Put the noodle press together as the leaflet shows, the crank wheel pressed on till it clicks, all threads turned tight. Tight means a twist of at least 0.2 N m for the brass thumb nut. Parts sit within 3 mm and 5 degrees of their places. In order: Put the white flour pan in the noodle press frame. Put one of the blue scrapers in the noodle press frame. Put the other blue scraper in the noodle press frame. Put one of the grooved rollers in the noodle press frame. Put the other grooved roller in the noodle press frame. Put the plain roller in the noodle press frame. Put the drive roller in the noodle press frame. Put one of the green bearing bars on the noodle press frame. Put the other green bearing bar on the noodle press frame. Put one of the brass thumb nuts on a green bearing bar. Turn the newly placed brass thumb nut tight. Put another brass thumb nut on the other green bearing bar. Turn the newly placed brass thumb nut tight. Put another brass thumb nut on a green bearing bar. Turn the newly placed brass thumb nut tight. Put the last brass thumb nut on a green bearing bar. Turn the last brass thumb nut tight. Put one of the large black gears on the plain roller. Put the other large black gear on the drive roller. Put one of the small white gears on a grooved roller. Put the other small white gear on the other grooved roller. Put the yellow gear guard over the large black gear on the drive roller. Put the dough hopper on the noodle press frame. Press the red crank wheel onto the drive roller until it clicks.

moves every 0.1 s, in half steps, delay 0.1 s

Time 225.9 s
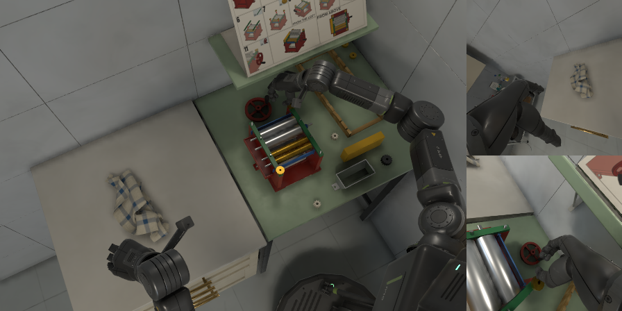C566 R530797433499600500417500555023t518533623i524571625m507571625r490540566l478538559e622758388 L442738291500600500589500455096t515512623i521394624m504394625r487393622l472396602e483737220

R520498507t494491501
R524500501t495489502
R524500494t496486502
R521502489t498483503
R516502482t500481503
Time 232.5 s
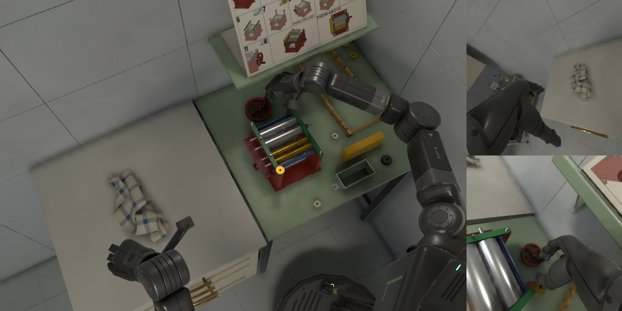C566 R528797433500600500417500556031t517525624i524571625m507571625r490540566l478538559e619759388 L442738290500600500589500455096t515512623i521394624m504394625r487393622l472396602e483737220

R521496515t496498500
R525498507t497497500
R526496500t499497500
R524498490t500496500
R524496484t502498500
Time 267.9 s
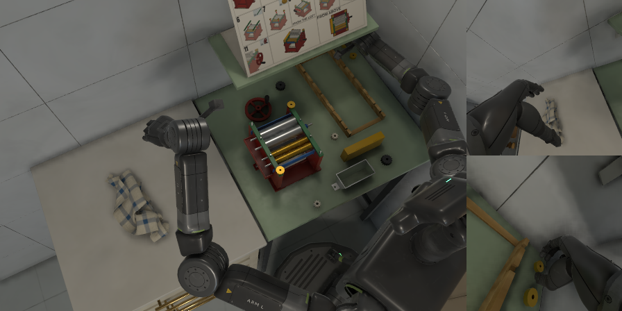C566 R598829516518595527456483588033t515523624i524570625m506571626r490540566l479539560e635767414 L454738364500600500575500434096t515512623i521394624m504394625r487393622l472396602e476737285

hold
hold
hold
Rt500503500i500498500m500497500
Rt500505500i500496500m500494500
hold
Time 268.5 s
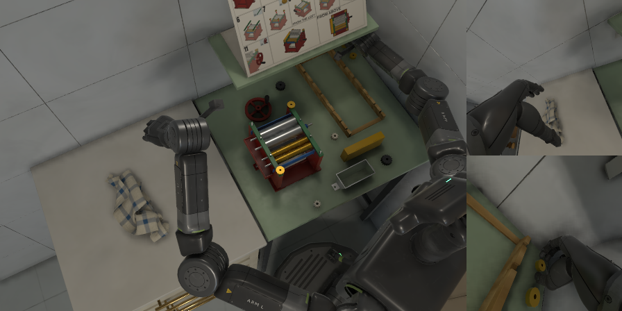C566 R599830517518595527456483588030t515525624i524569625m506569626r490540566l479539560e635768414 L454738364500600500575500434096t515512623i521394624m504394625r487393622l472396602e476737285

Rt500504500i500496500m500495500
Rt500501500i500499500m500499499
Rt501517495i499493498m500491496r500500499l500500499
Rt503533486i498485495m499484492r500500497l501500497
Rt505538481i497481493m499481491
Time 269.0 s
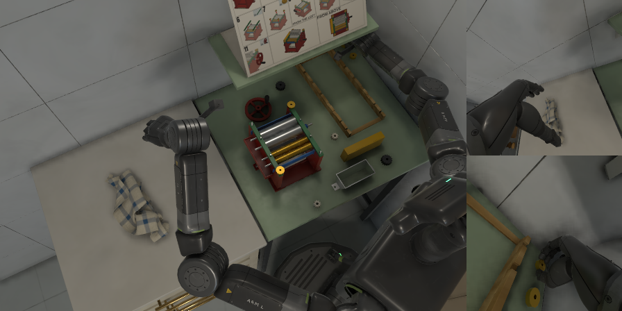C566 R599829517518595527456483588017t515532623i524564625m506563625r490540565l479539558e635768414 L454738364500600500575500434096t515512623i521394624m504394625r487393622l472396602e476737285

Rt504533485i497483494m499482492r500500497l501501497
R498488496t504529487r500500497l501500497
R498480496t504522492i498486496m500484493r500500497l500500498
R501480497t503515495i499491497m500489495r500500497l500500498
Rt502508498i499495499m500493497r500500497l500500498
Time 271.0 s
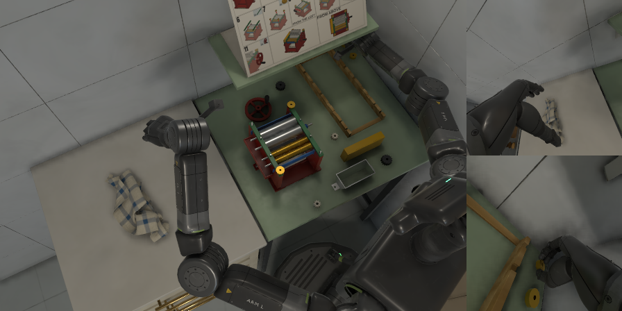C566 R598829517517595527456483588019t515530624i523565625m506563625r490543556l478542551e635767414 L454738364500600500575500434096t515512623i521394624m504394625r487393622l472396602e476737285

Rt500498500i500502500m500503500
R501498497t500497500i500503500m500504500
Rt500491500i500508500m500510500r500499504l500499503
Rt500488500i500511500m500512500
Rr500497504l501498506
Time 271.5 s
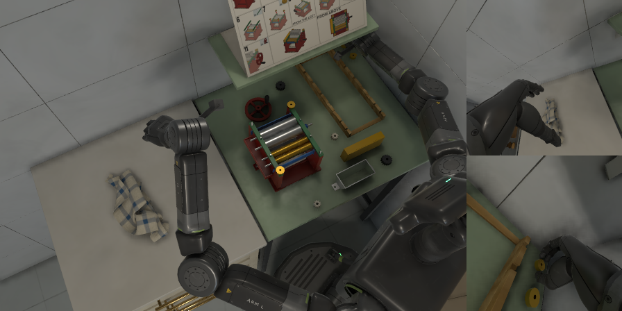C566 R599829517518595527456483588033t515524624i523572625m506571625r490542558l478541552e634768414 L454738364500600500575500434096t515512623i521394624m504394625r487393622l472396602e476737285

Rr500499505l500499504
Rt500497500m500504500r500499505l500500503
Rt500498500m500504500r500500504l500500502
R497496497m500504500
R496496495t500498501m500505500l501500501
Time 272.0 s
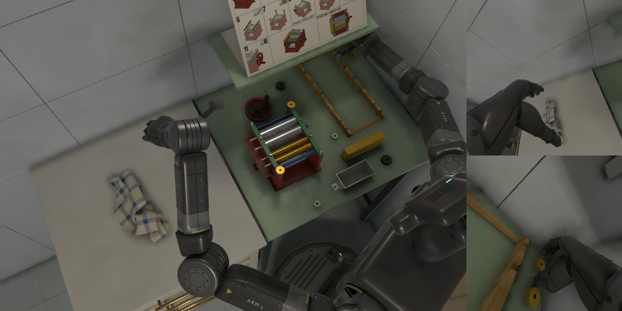C566 R599829516518595527456483588045t515517624i523578625m506576625r490540565l478540558e634768414 L454738364500600500575500434096t515512623i521394624m504394625r487393622l472396602e476737285

R494496496r500500501l501500501
Rm501505500
Rt501497500m501505500
hold
Rm501505500
Rm501506500l500500501
Rt502497500
R494494496
R493486494
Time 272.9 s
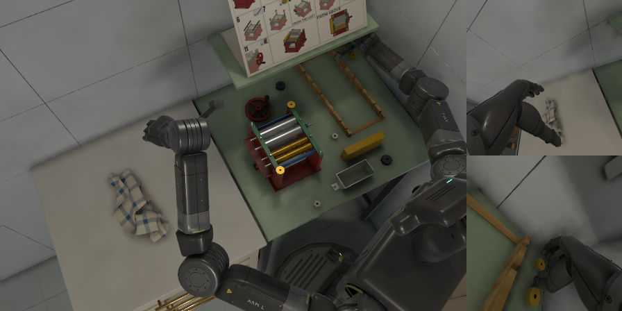C566 R599829516518595527457482588047t514516624i523578625m506577625r490540566l479539560e634768414 L454738364500600500575500434096t515512623i521394624m504394625r487393622l472396602e476737285

R492476490t501502500i500497500m500499500
R492468490t499505500i500495500m500496500
R494468490t499505500m500495500
R497478493t499505500i500495500m500495500
Rt500504500
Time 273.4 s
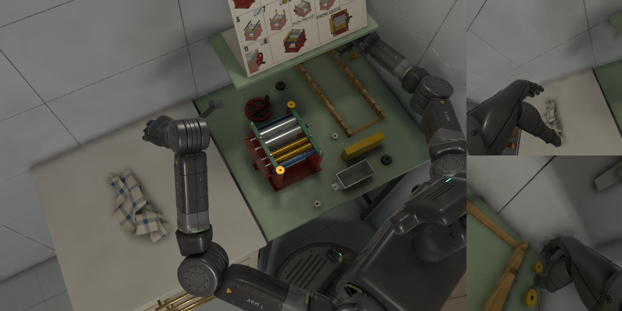C566 R597825515518595527456482588041t515518624i523574625m507574625r490540566l479539560e638766414 L454738364500600500575500434096t515512623i521394624m504394625r487393622l472396602e476737285

Rt500501500i501500500m500499500
Rt501510498i500495499m500495498r500500499l500500499
Rt500501500i500499500m500499500r499500500l500499500
Rt500507499i500497500m500497500r500500499l500500499
Rt499497501i500502501m500502501r500500501l501500500
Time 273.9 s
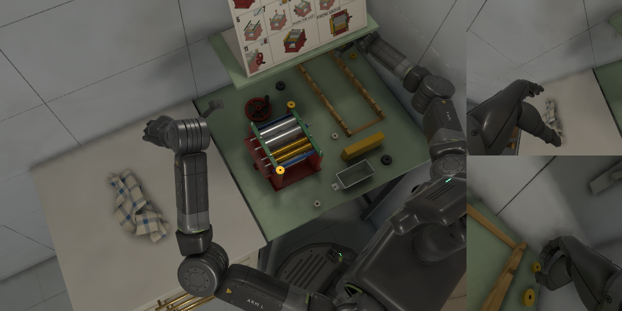C566 R597824515518595527456483588028t515526624i524569625m507569625r490540566l479539559e638766414 L454738364500600500575500434096t515512623i521394624m504394625r487393622l472396602e476737285

hold
R500496496i500502500
hold
hold
R502508499
R505518502r500500499
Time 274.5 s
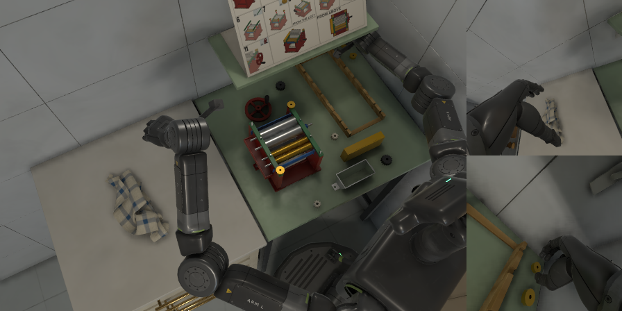C566 R597824515518595527456483588033t515523624i524571625m507571625r490540567l479539559e638766414 L454738364500600500575500434096t515512623i521394624m504394625r487393622l472396602e476737285

R506526504
R506522504
R503512501
hold
hold
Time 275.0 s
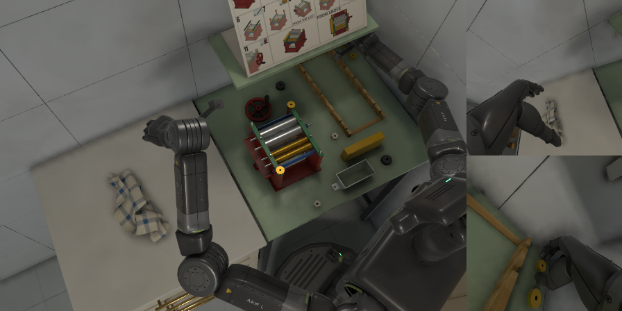C566 R598830516518595527456483588033t514523624i524571625m507571625r490540566l479539559e634768414 L454738364500600500575500434096t515512623i521394624m504394625r487393622l472396602e476737285

hold
R500498496t501506500i500495500m500495500
hold
Ri500495500m500495500
Rt500501500i500499500m500499500
Rt501512497i499494499m499494498r500500499l500500499
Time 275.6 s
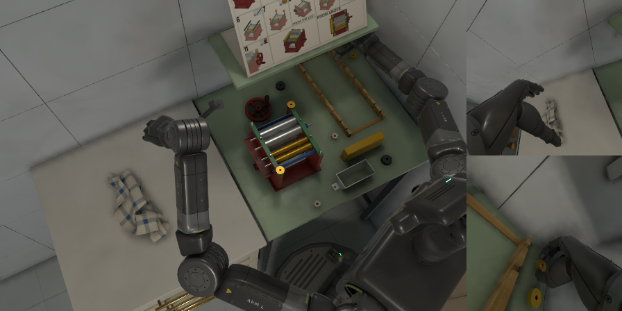C566 R598830516518595527456483588023t515528624i524566625m507566625r490540566l479539559e634768414 L454738364500600500575500434096t515512623i521394624m504394625r487393622l472396602e476737285

Rt502523492i499489497m499489496r500500497l500500497
Rt501517495i499492498m500492497
Rt501516494i499492497m500492496r500500497l501500497
R500492496t502516495i498491497m500492497r500500497
R501484497t502518494i498489496m500490496r500500497l500500498
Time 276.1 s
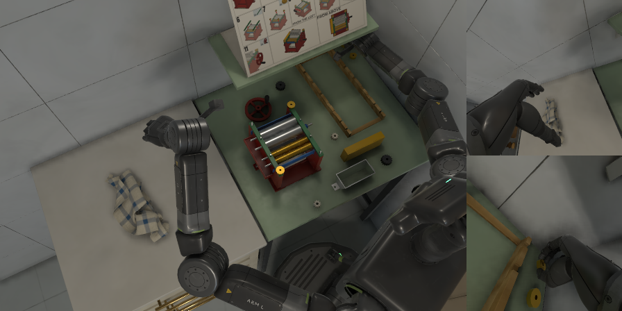C566 R598830516518595527456483588016t515533623i524564625m506564624r490540562l479539556e634768414 L454738364500600500575500434096t515512623i521394624m504394625r487393622l472396602e476737285

R501480497t502517495i499489497m500490497r500500497l500500498
R499482498i499490497m500491497r500500497l500500498
Rt502516495l500501498
Rt502513496i498493498m499493497r500501498l500501498
Rt502510497i499494499m499494498
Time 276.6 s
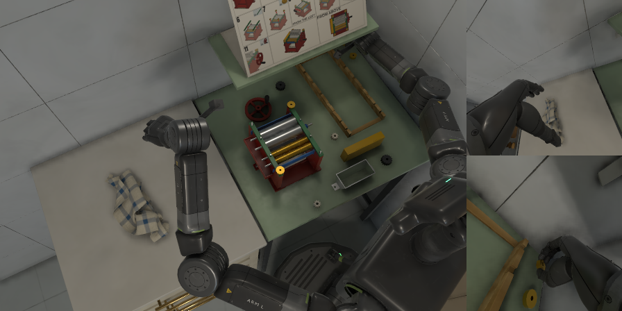C566 R598827516518595527456483588016t515532624i524563625m507564625r490540558l479540553e635767414 L454738364500600500575500434096t515512623i521394624m504394625r487393622l472396602e476737285

Rt502508498i499495499m499495498l500501499
Rt502507498m500496498r499501499
Rt501505499i499496499m500497499l500501499
Rt501504499i499497499m500498499r500502499
R500494494499502498500r500502500l500500501
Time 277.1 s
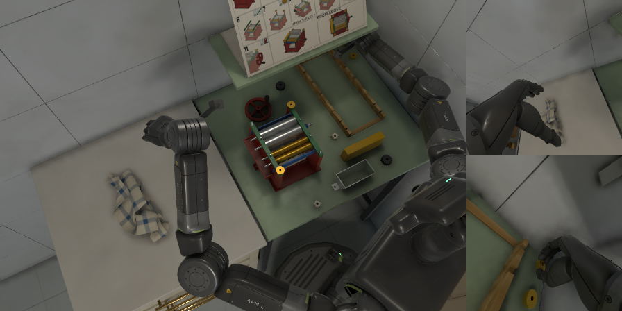C566 R598827516518595527456483588017t515531624i524564626m506563625r490541557l478541551e635767414 L454738364500600500575500434096t515512623i521394624m504394625r487393622l472396602e476737285

R495486489504508490500t501504499m500499499r500501501
R486476482510518478500e496490502
R464468461516522472500t500506498i499495498m500498499
R442462440518520475500t501509497i499494498m500497499r500500499
R427466424515512485500t501511497i499494498m500496499l501500499
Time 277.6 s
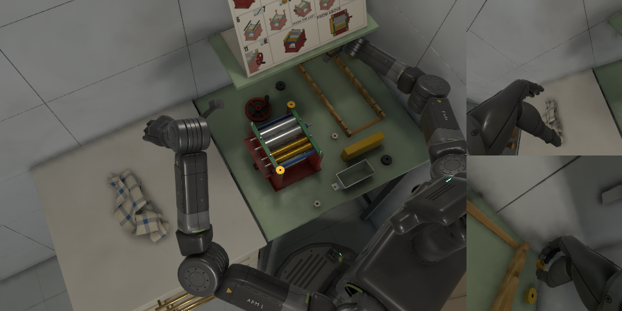C566 R594823512534589531464482592018t515531624i523564625m506563625r490542557l478541552e635766414 L454738364500600500575500434096t515512623i521394624m504394625r487393622l472396602e476737285

R423472420511504495500t502515496i499492498m500494498r500501499
R415476410506496504500t502518494i499490497m500492497
R409474402502490510500
R404472395498484512500t501515495e499504498
R404468395495478513500t501512496i499492497m500493497e496498502
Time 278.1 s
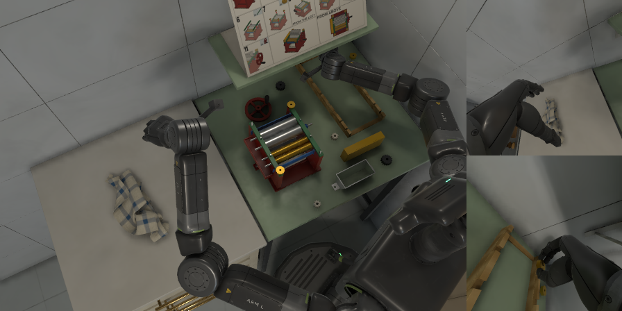C566 R573816491533586538464475590016t515533624i524563625m506564625r490543556l479541551e636768413 L454738364500600500575500434096t515512623i521394624m504394625r487393622l472396602e476737285

R405464397490474513500t502511497i499492498l500501500e494496502
R405458397486470514500t502510498i499493499m500494498r500500499e491494504
R407456396484466513500
R408454395483464511500t502510497i498495498m499495498
R410456394486466508500t502507498i499496499m500497499
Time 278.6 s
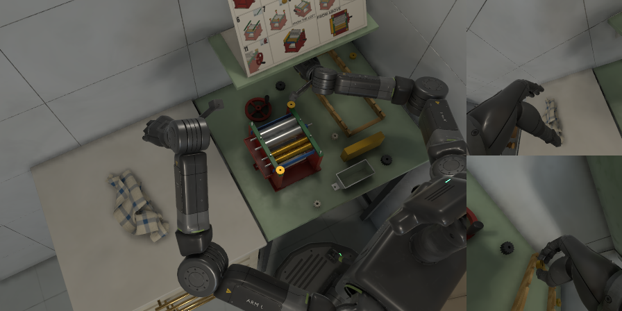C566 R550808466514592535445478581017t515531624i524563626m507563625r490543556l478542551e635767414 L454738364500600500575500434096t515512623i521394624m504394625r487393622l472396602e476737285

R410456393492468506500t501505499i499497499m500498499r499500500l500499500
R411460390497472503500t501503499i499497499m500499499r500500501l500499501
R412462387501476502500t500502499i499498499r500499503l501499502e432502498
R415464386508480499500r500499504l501499503e420502495
R416468383514484496500t501504499l501499503e408506488
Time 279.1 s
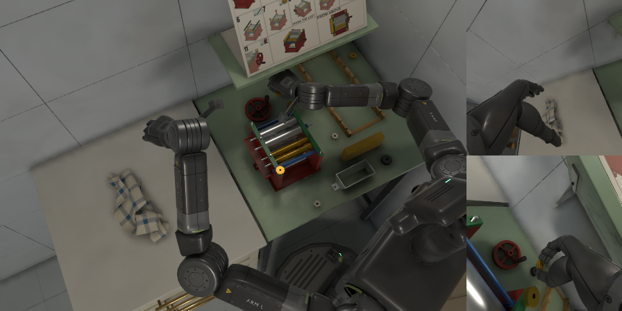C566 R527798439503594533428479566018t515530624i523564625m506563625r490542558l479541553e624768414 L454738364500600500575500434096t515512623i521394624m504394625r487393622l472396602e476737285

R418472381516486496500t501509498i500495499m500497499e398510480
R420474386517486495500t502514496i499493498m500495498r500500499l500500499e398506473
R434484409515486494500t502516495i499491497m500493497r500501497e416502475
R451496434511488495500t501514496i499492498m500494498l500501498e439502478
R475502465505492496500t501513496i499493498r500501498l500501498
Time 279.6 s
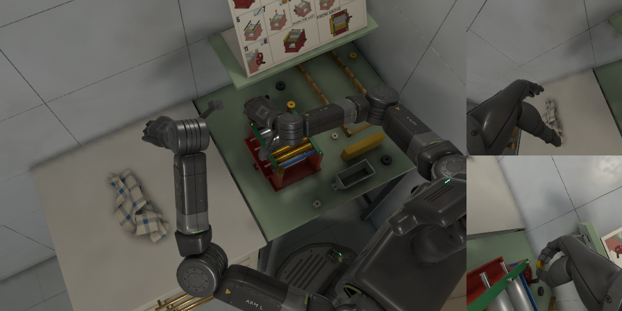C566 R508793414502589546419474553016t516532624i524563625m506563625r490542558l478541553e601770409 L454738364500600500575500434096t515512623i521394624m504394625r487393622l472396602e476737285

Rt501512497r500501498
Rt501510497i499494498m500495498
Rt501509498i499495498l500500499
Rt501507499i499496499m500496499
Rt501506499m499497499
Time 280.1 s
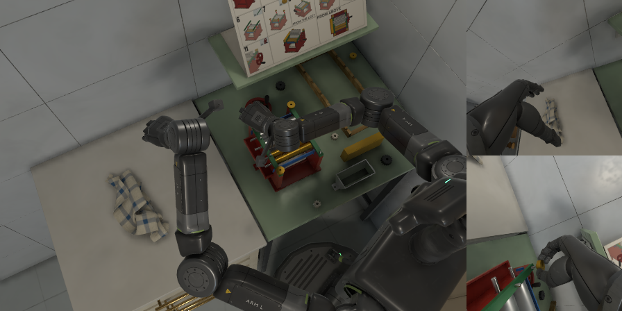C566 R506793411502588547418475551017t515531624i524563625m507563625r490543556l478541551e597770408 L454738364500600500575500434096t515512623i521394624m504394625r487393622l472396602e476737285

Ri499497499
Rt501504499m500498499r500499501l501500501
Rt501503499i500498499m500499499r500499502l501499502
Rt501502500i500498500r500499503l501499503
Ri500499500m501500500r500499504l501499503
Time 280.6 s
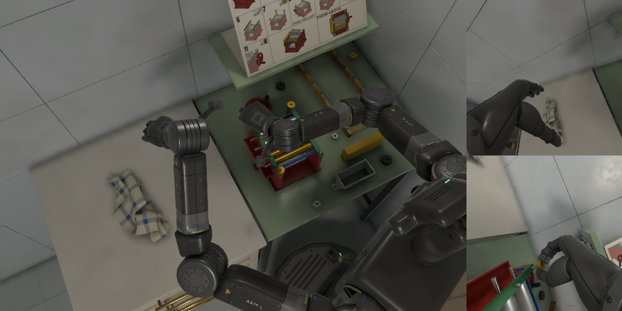C566 R506793411502588547418475551018t515530624i523563625m506563625r490542558l479541552e597770408 L454738364500600500575500434096t515512623i521394624m504394625r487393622l472396602e476737285

Rt501505499i500497500m500499500
Rt500504499i500498500l500500501
R503498501i500497500
Rt500503499l500500501
Rt500502499r500499501
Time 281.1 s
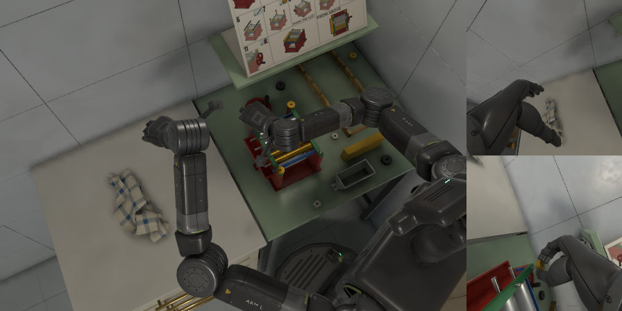C566 R506793411502588547418475551018t515531625i524564626m506563625r490542561l479540555e597770408 L454738364500600500575500434096t515512623i521394624m504394625r487393622l472396602e476737285

Ri499498499r500499502l500500502
hold
hold
R501498497503500497500r500500501l501499501
R498500496504500494500
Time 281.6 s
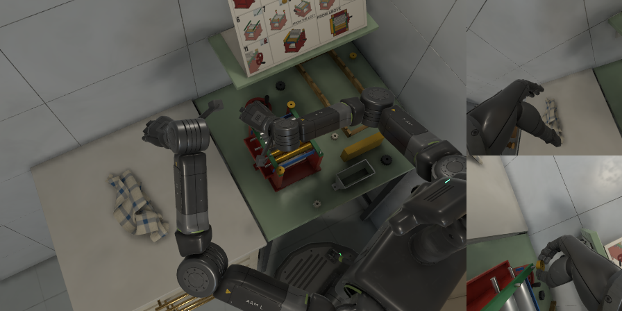C566 R506794412502588547418475551018t515530624i523563626m506563625r490541563l478540557e597770408 L454738364500600500575500434096t515512623i521394624m504394625r487393622l472396602e476737285

R498504496504500494500t500504500
R501508497
R502512499r500500499l500500499
R502512499t501503499
R502508499
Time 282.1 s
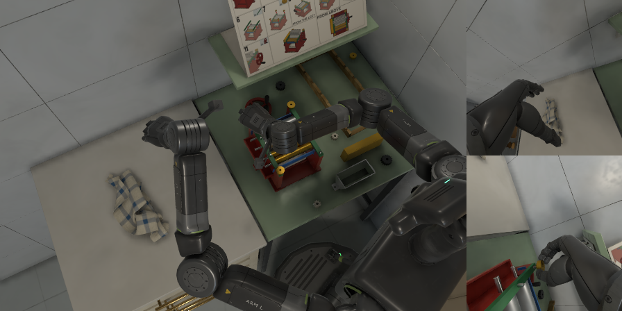C566 R505796411505587549417476550018t514530625i523563625m506563625r490540563l479539557e595770407 L454738364500600500575500434096t515512623i521394624m504394625r487393622l472396602e476737285

R502502499t501503499r500500501
Ri500499500l500500501
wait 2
R502500499500512500500
R500502500500526500500
R496502502500542500500
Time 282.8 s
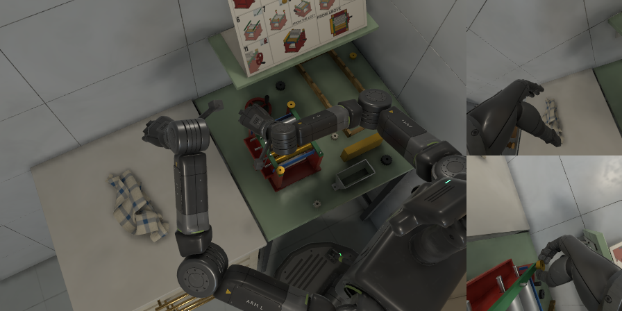C566 R505796411507587549419476554018t515530625i524564626m506563625r490540564l479539558e593771405 L454738364500600500575500434096t515512623i521394624m504394625r487393622l472396602e476737285

R496500502498554501500
R497500503498560501500e428496457
R497500503500560500500
R499500503500550500500r500500501
R501500502500538500500t501502500
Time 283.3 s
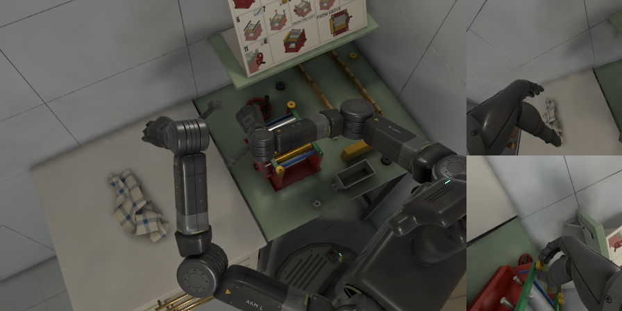C566 R505796411525587542447476582018t515530625i524563626m506563625r490540564l479539558e580771397 L454738364500600500575500434096t515512623i521394624m504394625r487393622l472396602e476737285

R497502499500528500500e464472482
R499502498500526500500e465420504
R503500501500526500500e468412507
R504500505498524501500m500498500e476438499
R503500503498516501500t500501500i500499500m500499500
